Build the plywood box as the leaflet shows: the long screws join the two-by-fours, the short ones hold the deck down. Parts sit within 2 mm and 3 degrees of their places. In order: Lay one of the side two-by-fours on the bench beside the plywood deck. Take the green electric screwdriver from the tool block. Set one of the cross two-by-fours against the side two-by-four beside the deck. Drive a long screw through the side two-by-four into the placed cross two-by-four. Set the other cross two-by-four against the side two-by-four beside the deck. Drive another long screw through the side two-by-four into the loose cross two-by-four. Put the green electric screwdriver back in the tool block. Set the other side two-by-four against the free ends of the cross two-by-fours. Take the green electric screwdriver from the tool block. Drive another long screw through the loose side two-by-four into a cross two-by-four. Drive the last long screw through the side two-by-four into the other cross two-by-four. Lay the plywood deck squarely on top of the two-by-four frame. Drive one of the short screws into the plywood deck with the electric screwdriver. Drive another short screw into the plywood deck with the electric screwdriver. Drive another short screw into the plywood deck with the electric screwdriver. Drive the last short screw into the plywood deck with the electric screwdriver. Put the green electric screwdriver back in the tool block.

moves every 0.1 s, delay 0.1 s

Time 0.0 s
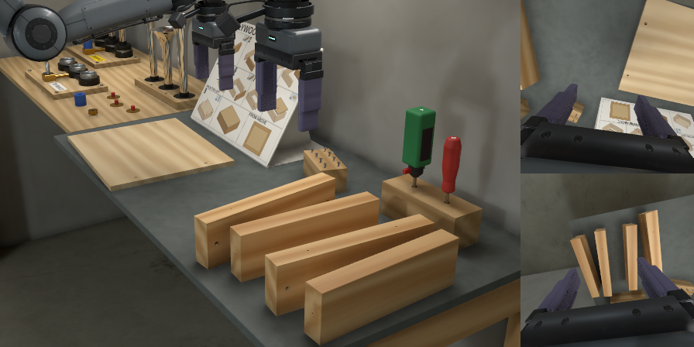C523 R502574479500600500448500585094e493479411 L470593594500600500448500585094e393557552

hold
L502501497501499499500
L504503492501498498500
L507505486502497497500
L509507482503496497500
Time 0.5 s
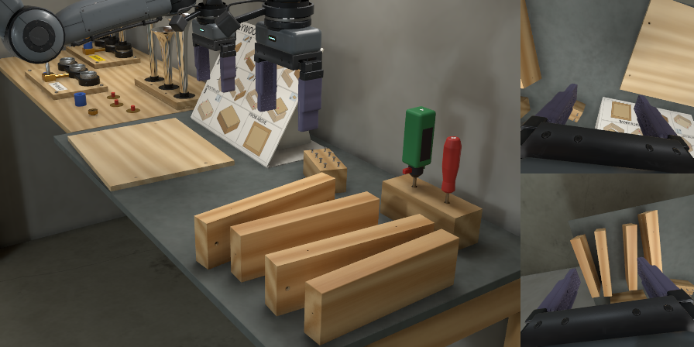C523 R502574479500600500448500585094e493479411 L472594590503600502446500584094e392558551

L509506483503496497500
L506505488502497497500
L504503493
hold
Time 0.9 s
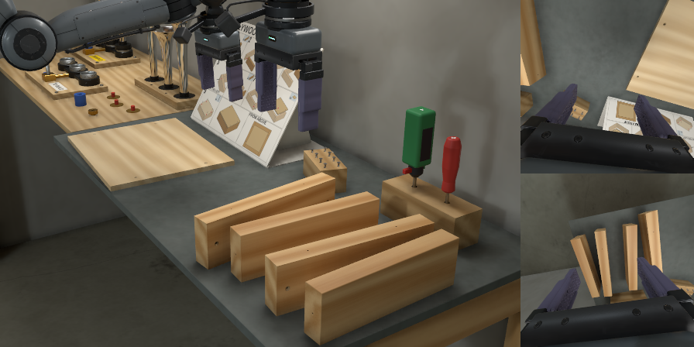C523 R502574479500600500448500585094e493479411 L474596585506600505442499581094e389560549

hold
hold
R500499500 L500499500
R500494500e500494500 L500494500e499495500
R500486500e500486500 L500486500e499486500
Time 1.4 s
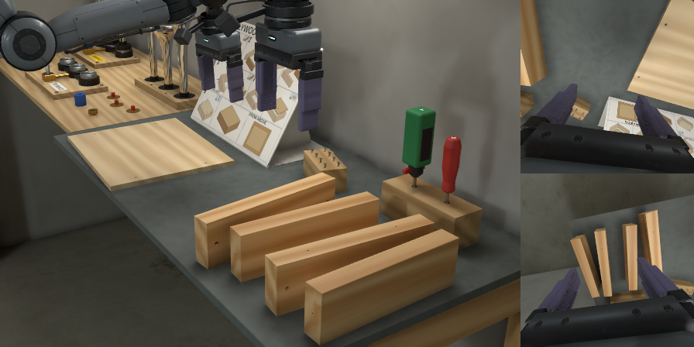C523 R502573479500600500448500585094e493478411 L475595584506600505442499581094e390559549

R500479500e500480500 L500479500501500500500e500480500
R500476500e500478499 L500476500e501479500
R500476500e500478499 L500476500e501480500
R500479500e500480500 L500478500e500480500
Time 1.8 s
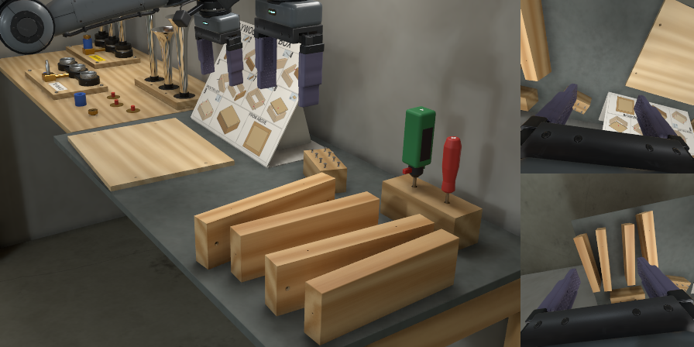C523 R502562479500600500448500585094e493469411 L475585584506600506442499581094e390550549

R500484500e500482501 L500483500e499480500
R500491500e501486501 L500490500e498484500
R500497500
hold
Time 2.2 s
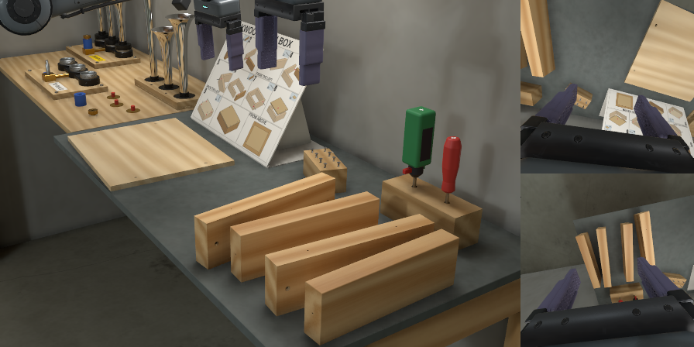C523 R502558479500600500448500585094e493463411 L475580584506600506442499581094e389544549

hold
hold
hold
B503500498
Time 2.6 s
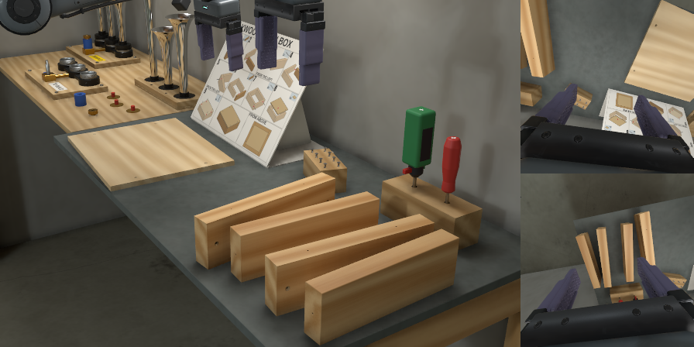C523 R502558479500600500448500585094e493463411 L475580584506600506442499581094e389544549

B512500493
B524499485
B537498477
B547497470
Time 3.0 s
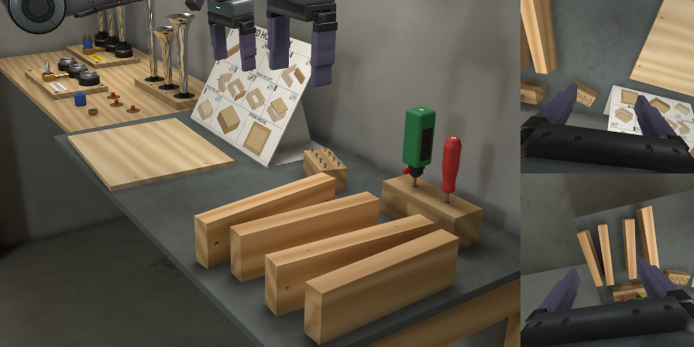C523 R511558478500600500452500588094e498463411 L487580584506600506446499584094e401544553

B555496465
B560496463
B562496461
L500500501 B561495461
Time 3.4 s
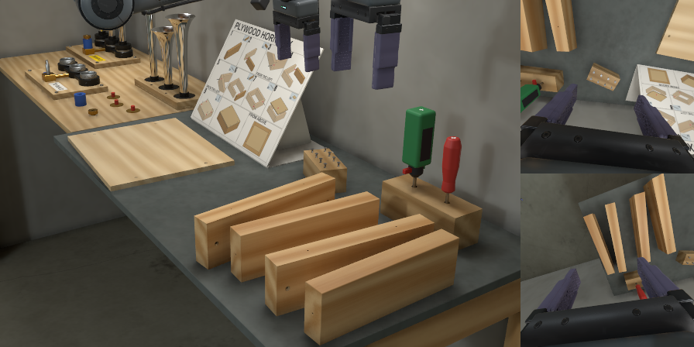C523 R534558473500600500462500592094e514463408 L523580582507600505455499589094e433544560

B557496464
B551497468
B542497473
B532498479
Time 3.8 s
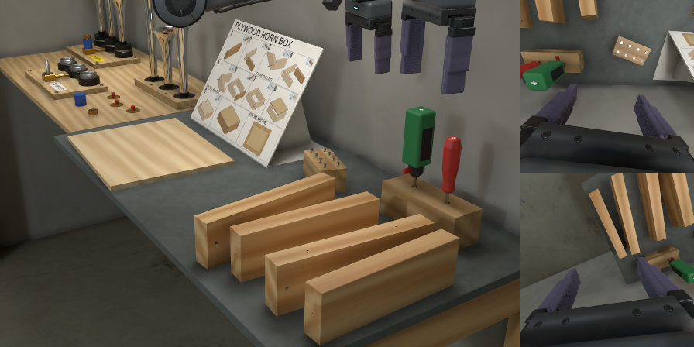C523 R554558467500600500471500596094e527463404 L554580576508600504465499594094e462544564

B520499487
hold
hold
hold
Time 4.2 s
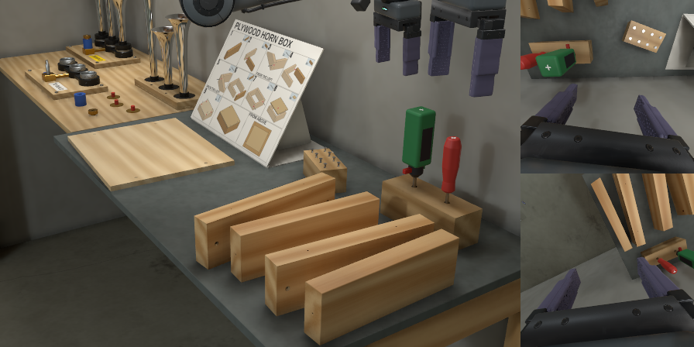C523 R557558465500600500474500596094e530463403 L560580574507600504467499594094e469544564

hold
hold
hold
hold
Re500493502
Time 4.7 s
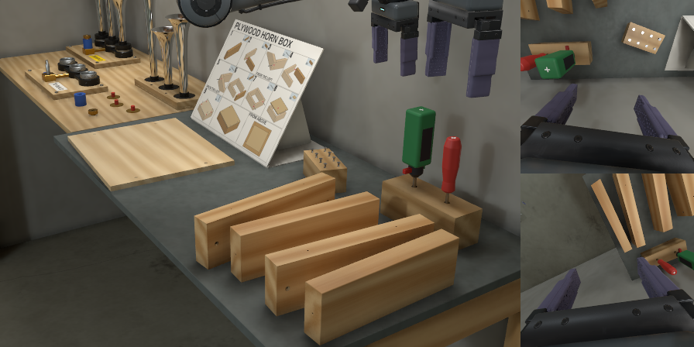C523 R557558465500600500474500596094e529463403 L560580574508600504467499594094e468544564

Re500484505
Re500481507
Re500481509
R498502502500500500478e500485507 L500501498500500500478
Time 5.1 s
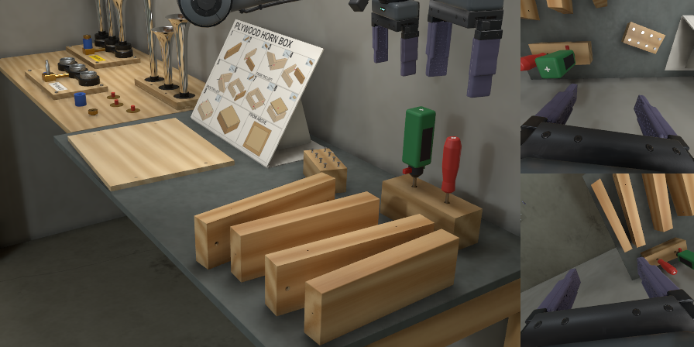C523 R557558465500600500474500596094e530455406 L560580574508600504467499594094e468544564

R492506507500499500500e502500504 L502503491501498498500
R485511514500497500500e505514504 L503504482502496496500
R478518522500496500500e509519512 L504505472502495494500
R472523528500495500500 L507505464503494492500
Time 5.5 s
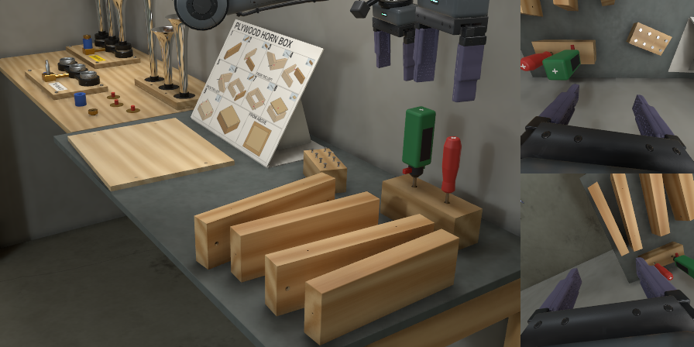C523 R551563471500600500470500595075e532459409 L561582566513599507462499592074e466546564

R469525531500494500500 L508505460504493492500
R469525531500494500500 L508506460504492491500
R469525531500494500500e510526526 L507511464503492491500
R468526531501494500500 L505516471502494493500
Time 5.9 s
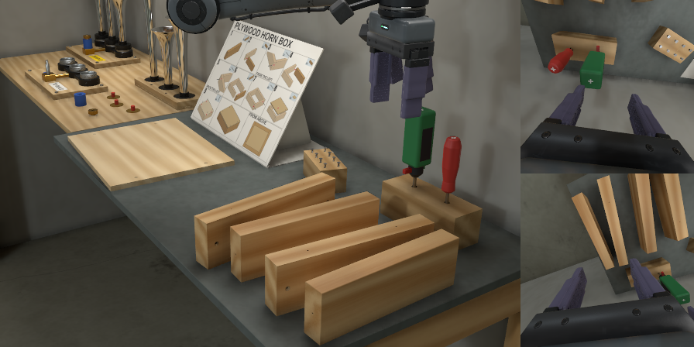C523 R538574485500600499461501592072e537468422 L565585549525596515451499587072e465546566

R468526532501495500500 L504515480502496495500
R469525532500494500500 L503510489501497496500
R469525532500494500500 L501504496
R468525532500494500500e500521540
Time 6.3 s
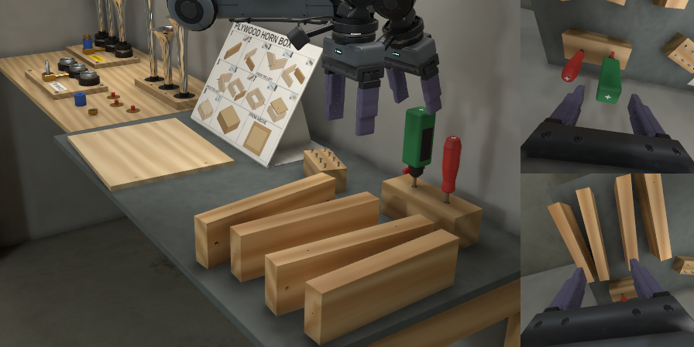C523 R524585499500600500453500588072e539479438 L566590543529594518447500585072e466545567

R469525531500494500500e497521541
R469525531500495500500e493526539
R469525531500495500500e489534534
R469525531501494500500
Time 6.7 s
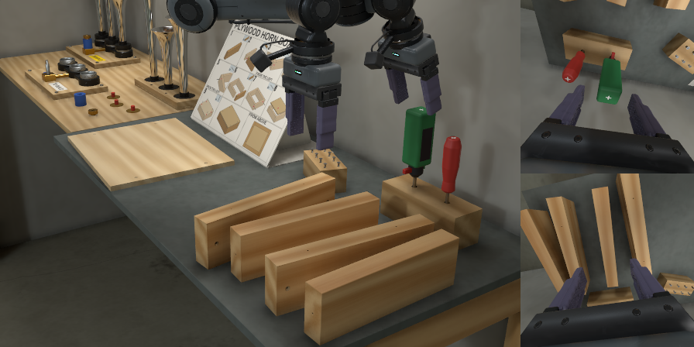C523 R510597514500600500446500584072e536491455 L566590543529594518447500585072e466546567

R470525529501494500500
R474521526500495500500 L500500500
R480515519500496500500e488506530
R488510512e493495523
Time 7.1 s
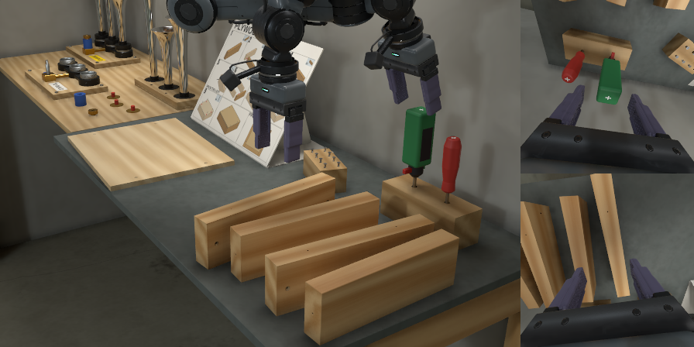C523 R498606525500600500440500580072e530499470 L565590543529594518447500585072e466546567

R496504506
hold
R500500499
hold
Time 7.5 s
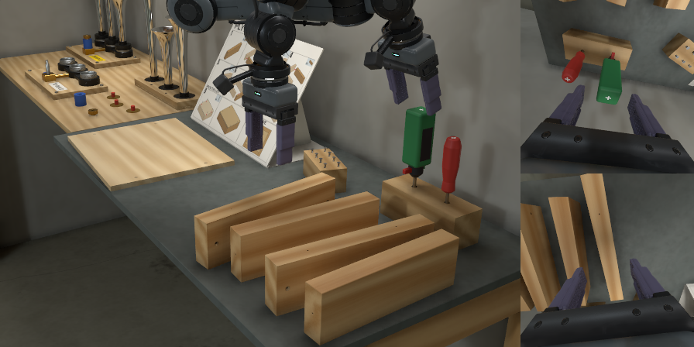C523 R497607526500600500439500580072e529498473 L565590543529594518447500585072e466546567

hold
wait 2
Le504497504
hold
Le507495504
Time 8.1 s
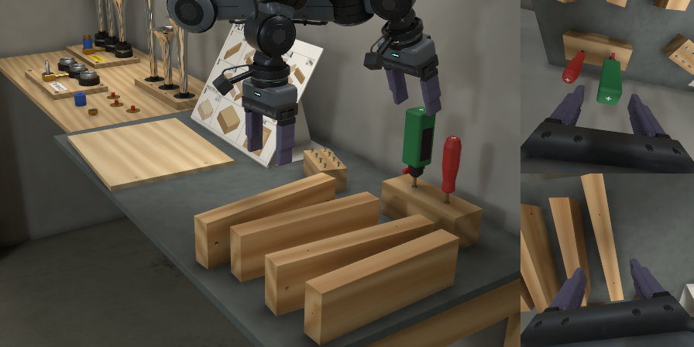C523 R497607526500600500439500580072e529498473 L565590543529594518447500585072e467545568

Le509493504
Le510493504
Le511492503
Le512491504
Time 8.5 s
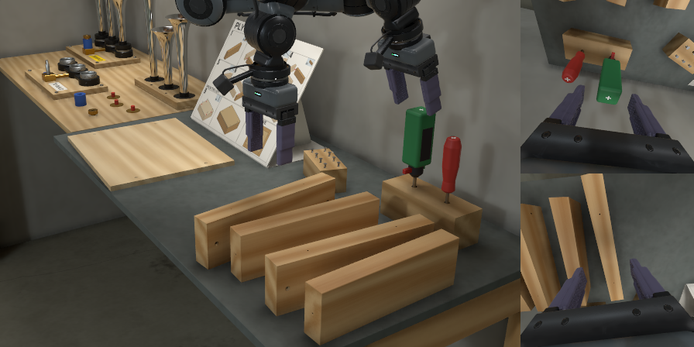C523 R497607526500600500439500580072e529498473 L565590543529594518447500585072e471542570

Le513489504
Le515487505
Le516485507
Le517484508
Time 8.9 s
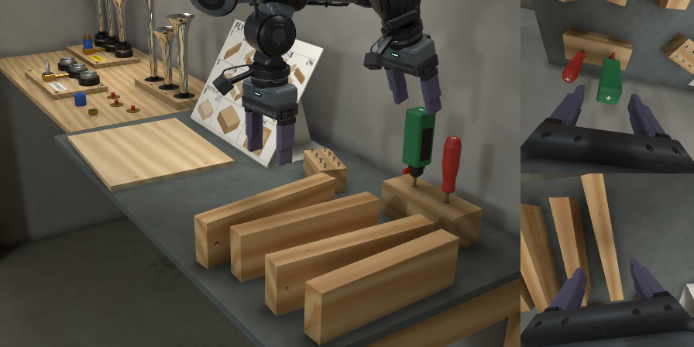C523 R497607526500600500439500580072e529498473 L565590543529594518447500585072e477536573

Le517482509
L501500499e518479510
Le518477511
L500500500e517477511
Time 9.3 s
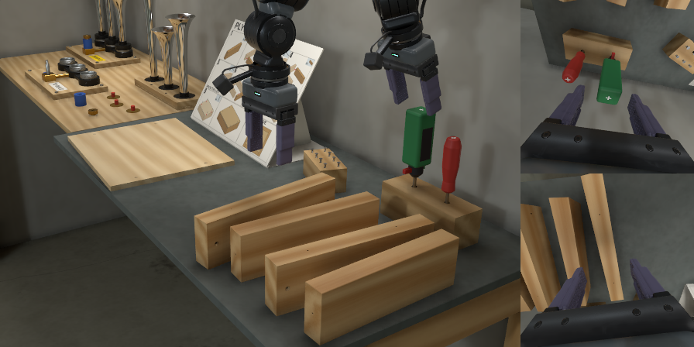C523 R497607526500600500439500580072e529498473 L566590543530594518447500585072e485528577

Le516476511
Le516474510
Le515473508
Le515472507
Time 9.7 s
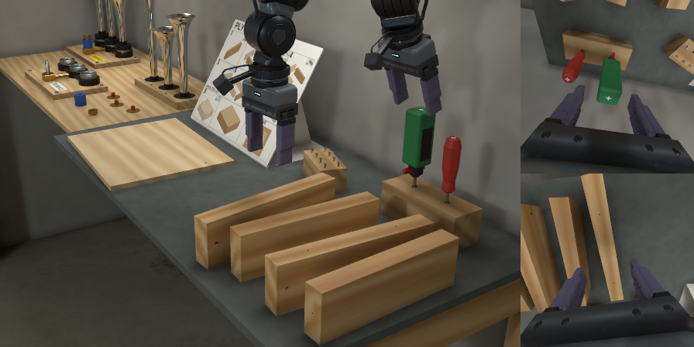C523 R497607526500600500439500580072e529498473 L566590543529594518447500585072e492516582

Le514472505
Le513472503
Le510477501
L499500500
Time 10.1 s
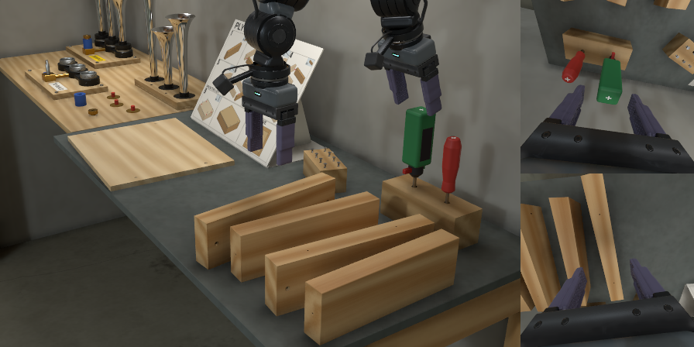C523 R497607526500600500439500580072e529498473 L566590543529594518447500585072e497505583

L499500500
hold
hold
R500509500500500500490e497511498 L504507503500501500500
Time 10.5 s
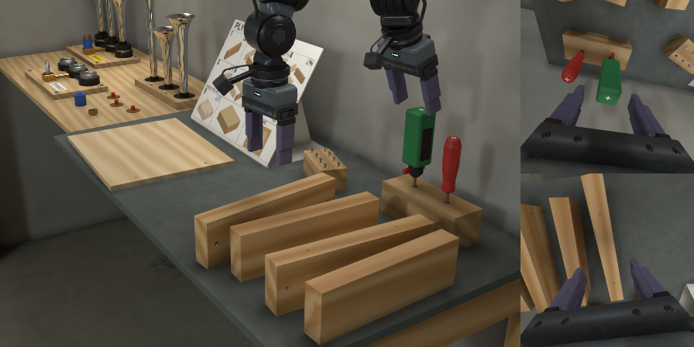C523 R497607526500600500439500580072e529498473 L565590543529594518447500585072e497504583

R500519501e494524494 L507515506499502500500
R499529500e489534491 L508524507499502500500
R500536501e485538490 L508529507
R500538499e484535493 L507531505
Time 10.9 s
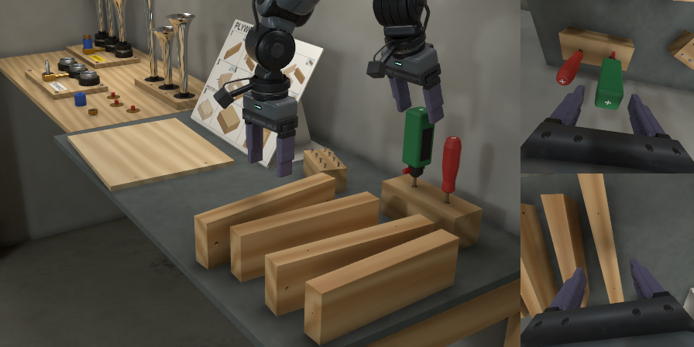C523 R497617527500600500439500580071e525512469 L569598546529594516449501586072e497508581

R500537499 L505530504
R500533500 L503524502
R500529501 L502516501
R500523501 L501508500
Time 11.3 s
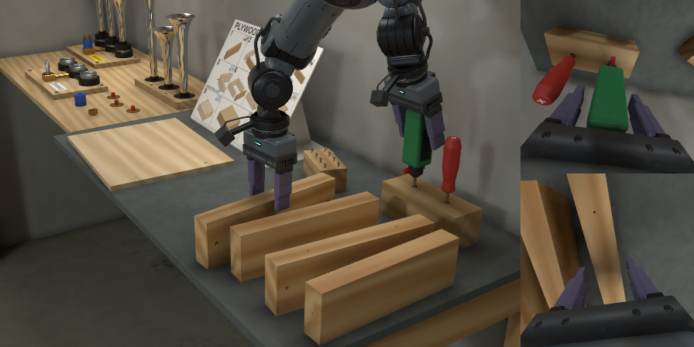C523 R497633526500600500439500580062e519521470 L571610547529594516449501586072e496512576

R500516500
R500508500 L500500500
hold
hold
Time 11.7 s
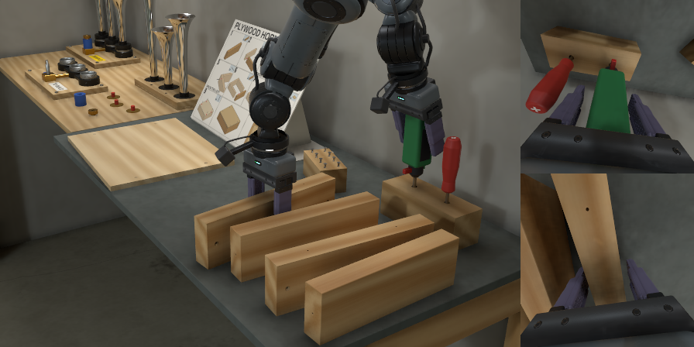C523 R497639526500600500439500580062e516524470 L571611547530594516449501586072e496512576

hold
R500499500500500500460 L500500500500500500460
R500500500500499500460 L500500500500500500460
R500500500500500500460 L500500500500500500460
R500500500500500500460
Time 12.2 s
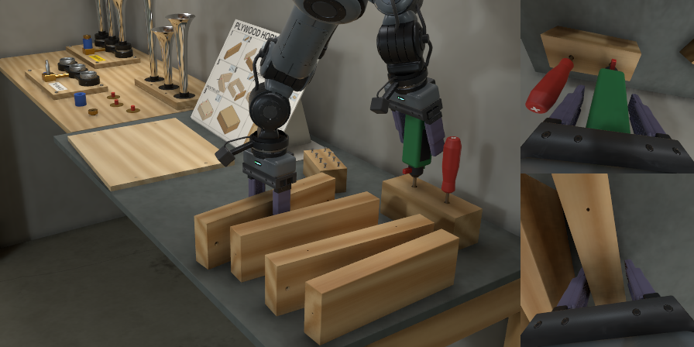C523 R497639527500600500439500579042e516524470 L571611547530594516449501586058e496513576

R500500500500500500460 L500500500500500500460
R500500500500500500490 L500500500500500500460
R500500500500500500490 L500500499500500500490
R500500500500500500490 L500500499500500500490
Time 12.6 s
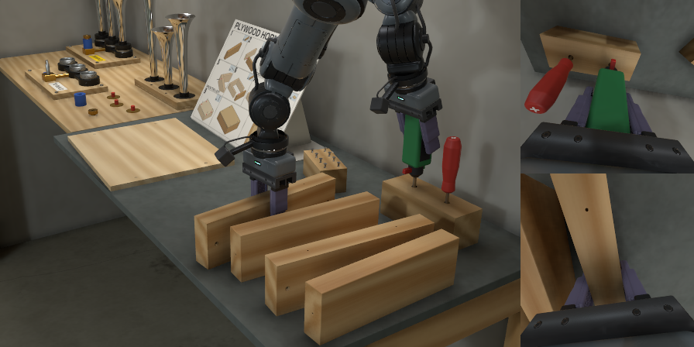C523 R497639526500600500439500579042e516524470 L571611547529594517449501586046e496513576

R500496500 L500496499499500500490
R500489500 L500488500
R501480501e510488498 L501476500e503487511
R502470501e513484497 L502465500e505482513
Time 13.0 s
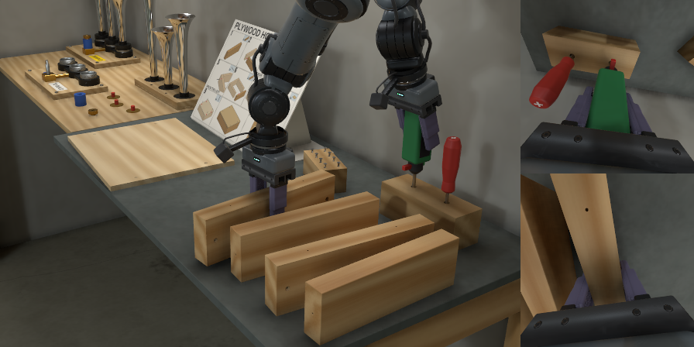C523 R497634526500600500439500579042e519521470 L570606547529594516449501586046e496510579

R502463500e514482495 L501457500e504481515
R501458500e515480495 L501452500e504480515
R500458501e514480497 L501451500e505479512
R500461500e512481498 L501454500e505480509
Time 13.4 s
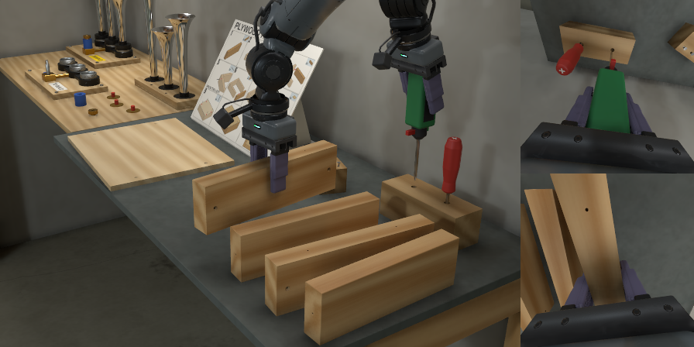C523 R497617526500600500439500579042e525513467 L570586547530594516449501586046e498501585

R500467500 L500461500
R501477500 L500472501
R500487501 L501484501
L501493500
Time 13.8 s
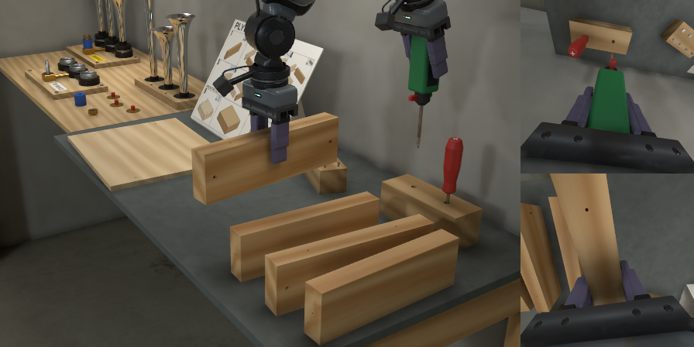C523 R497607526500600500439500579042e528508467 L571574547529594516449501586046e499496587

R500498500
hold
hold
R496491497500495500500 L495501490500505500500
R491482493500489500500 L490503477501511500500
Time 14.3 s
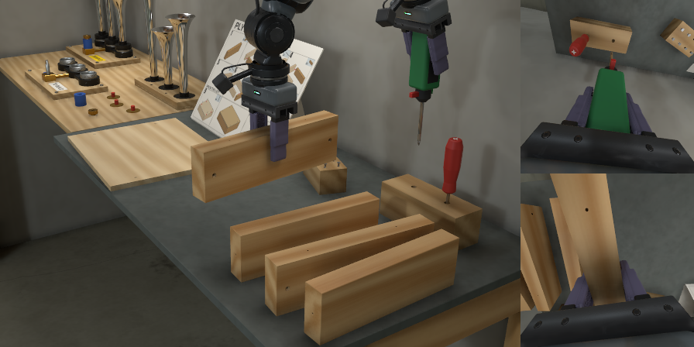C523 R496605526500600500437500577042e528507466 L570574546530594515452501587046e499496587

R485473489500482500500 L485505464501517500500
R480466487500477500500e509472505 L481506455500521500500
R478462486500475500500e510459512 L479507453500522500500
R478461484499474500500e507454516 L480507455500521500500
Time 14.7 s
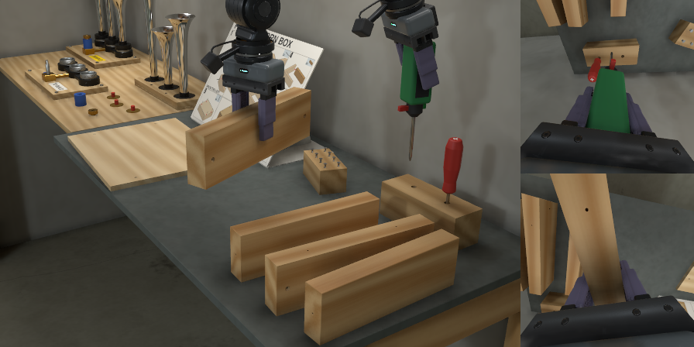C523 R488592520500600501415500553042e532496468 L562577528533594507479500598046e499499584

R479462484499475500500e505455514 L484505464500516500500
R480465485500477500500e501454515 L489503477500511500500
R484473489500482500500e499465512 L495501489
R490482493499488500500e499480507 L499499497499502500500
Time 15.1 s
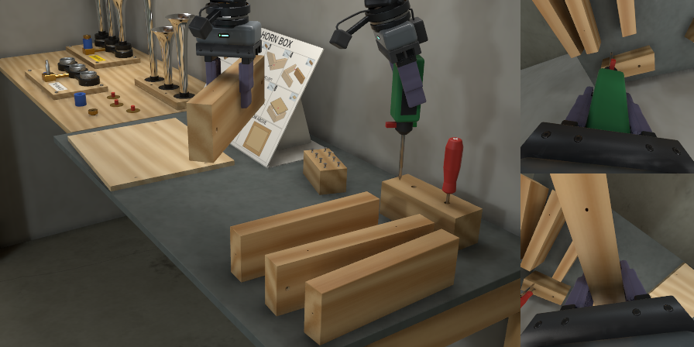C523 R480577514501600500402500521042e533478474 L556579516534594501497500600046e500501580

R495491497
R499496500500499500500
R500498500
hold
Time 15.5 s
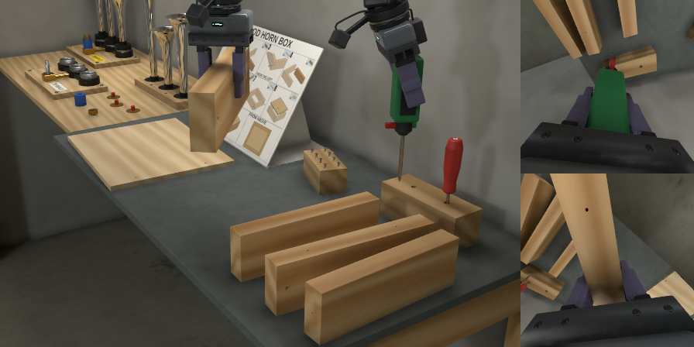C523 R478575513500600500401500516042e532476475 L556579516534594500498501600046e500501581

hold
B500505500
B502515501
B504525501
B506535501
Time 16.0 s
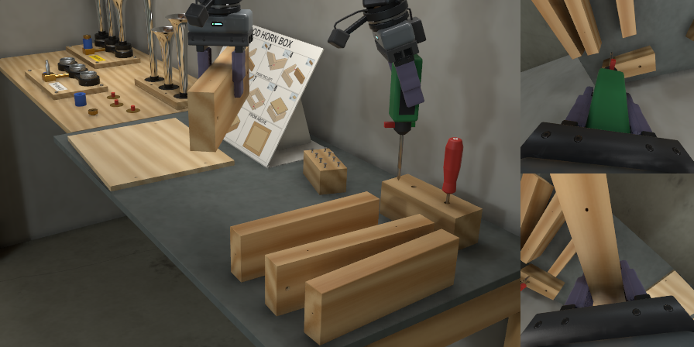C523 R478575517500600500401500516042e532476481 L556579520534594500498501600046e499501587

B507544501
B508551502
B509557502
B509561502
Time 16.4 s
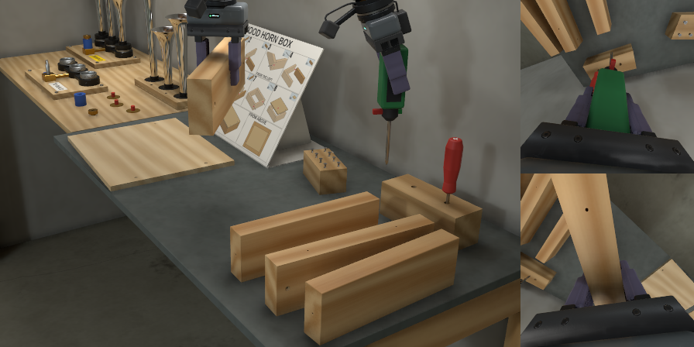C523 R475575538500600500401500516042e529476504 L553579541534594500497501600046e496501609

B510564502
B510565503
B510564503
B510562502
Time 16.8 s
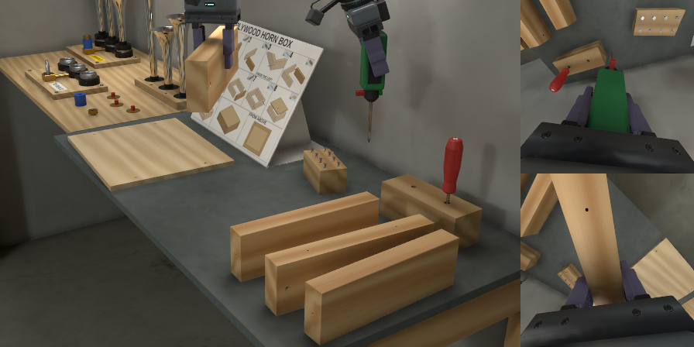C523 R472575567500600500401500515042e526476534 L550579571534594500496501600046e492501639

B509558502
B508553502
B507546501
B506538501
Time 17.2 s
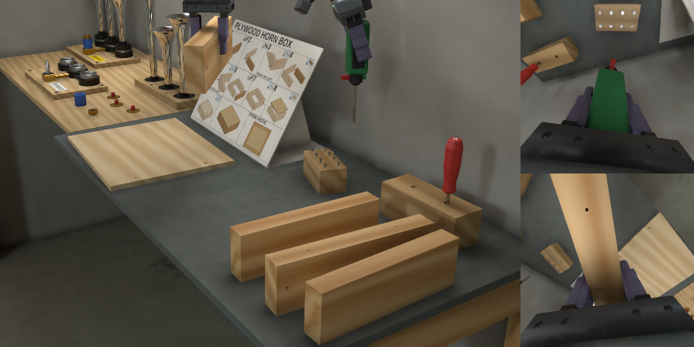C523 R468575593500600500401500515042e523476558 L546579598534594500496501600046e488501663

B505529501
B503519501
B502509500
hold
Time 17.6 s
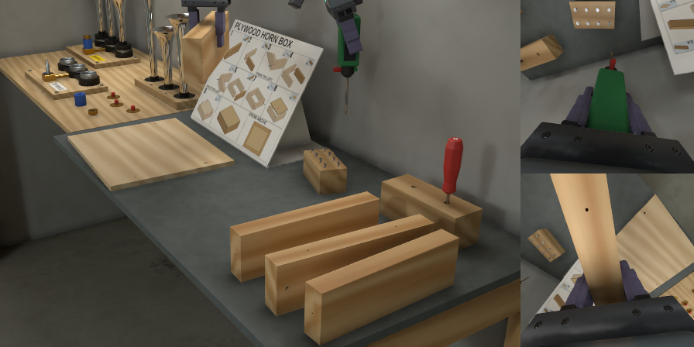C523 R467575605500600500401500514042e522476568 L545579610534594500496501600046e487501673

hold
hold
hold
hold
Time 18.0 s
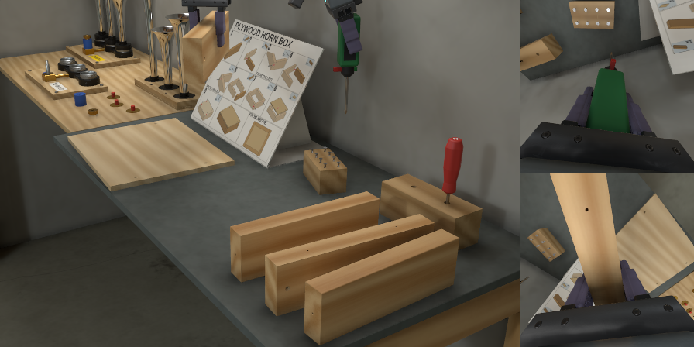C523 R467575604500600500401500514042e522476567 L545579609534594500496501600046e487501672

R500501499500495499500
R498504498501490498500
R497508497501484498500
R496510496501479497500
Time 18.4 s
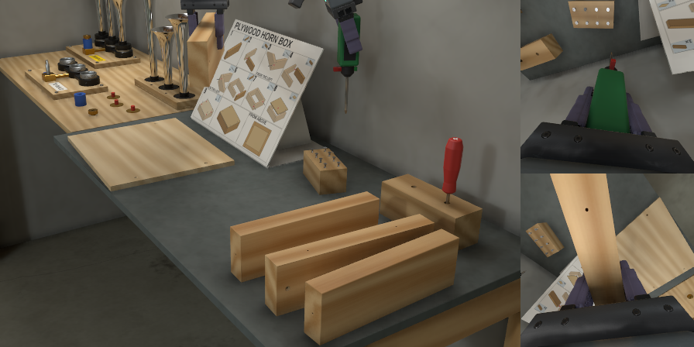C523 R466578604503600501400503499042e521477569 L545579609534594500496501600046e487501673

R496511495502477496500
R496512495502476496500
R496512495501475496500
R496512495501476496500e494505509
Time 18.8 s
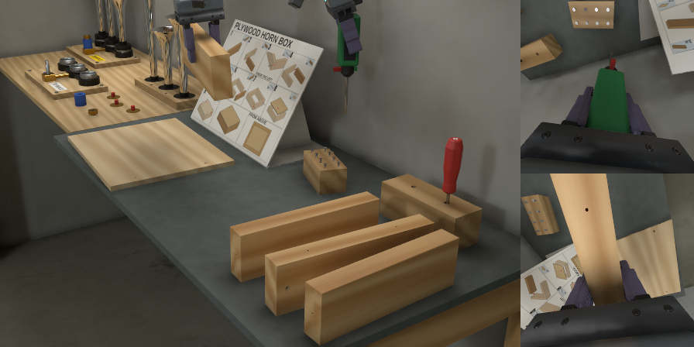C523 R464584602507600505408509463042e519480573 L545579609534594500496501600046e487501673

R496512495502476496500e496508505
R496512495502476496500e498518498
R495512495501476496500e499519497
R495512495502476496500e500520493
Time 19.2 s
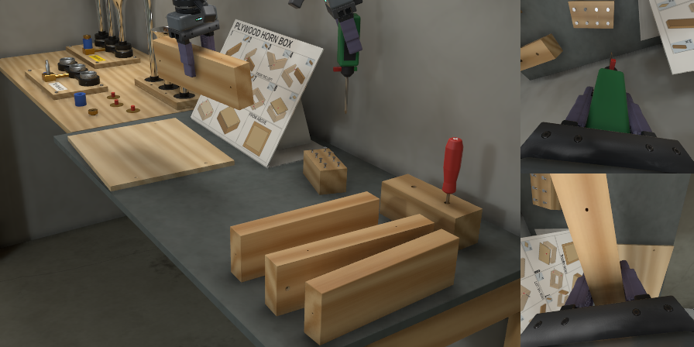C523 R462590599510599511429515431042e518487573 L545579609534594500496501600046e487501673

R495512495502476496500e501521490
R495512495502475496500
R495512496502475496500e500512493 L500499500
R495511495501476496500e503517486
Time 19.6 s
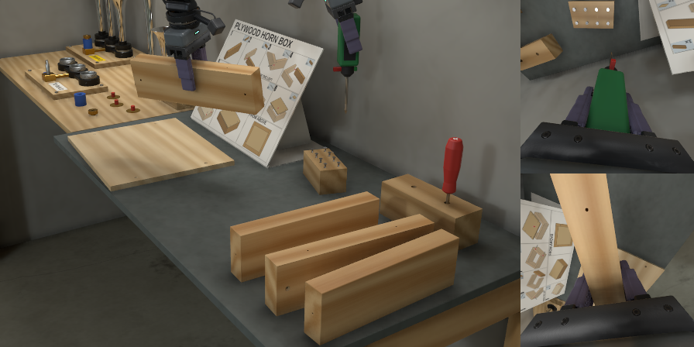C523 R460596598511598519461521410042e518494570 L545579609534594500496501600046e487501673

R495511495501476496500e504519481
R495512495502476496500e505519476
R495512495502476496500e505520471
R494512495502475496500e505517469
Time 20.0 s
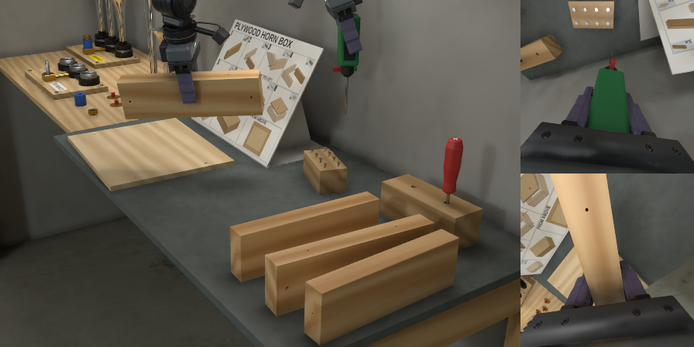C523 R457602596509597524498525403042e520503559 L545579609534594500496501600046e487501673

R494512495502475497500e504512471
R494512495502476497500e503509475
R495511495502477496500e502508478
R495510495502478497500e501506481
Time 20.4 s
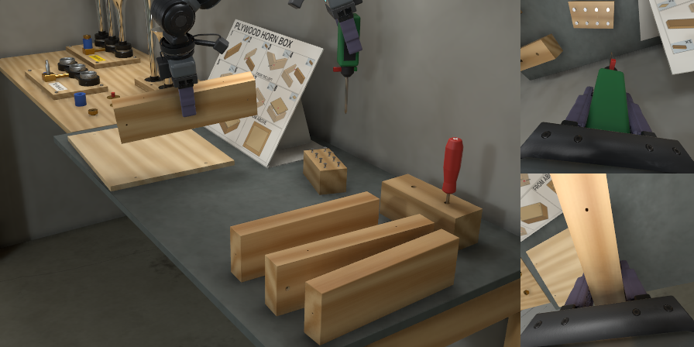C523 R454608593504596529536526410042e521508549 L545579609534594500496501600046e487501673

R496507496501483498500e501505484
R498504498501489498500e499506486
R498501500501495499500e500503492
hold
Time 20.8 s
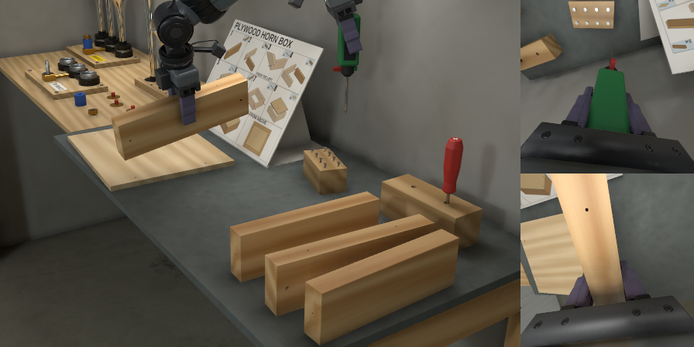C523 R453611592502595531552526419042e520511543 L545579609534594500496501600046e487501673

hold
hold
Re501494509
Re502488520
Re501487523
